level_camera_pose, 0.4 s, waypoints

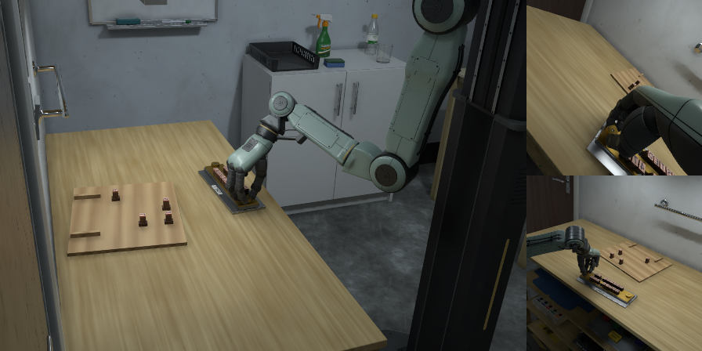R -11 734 1393, 1 100 0, -82 0 -57, 14, tips 16 40 147, 31 72 149, 7 73 149, -14 52 68. Base. Camera 774, 2 43 90, 100 -4 0
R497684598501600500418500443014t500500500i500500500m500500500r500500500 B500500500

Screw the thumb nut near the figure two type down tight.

R497684599501600500407500463000t510520493i497490497m500487494
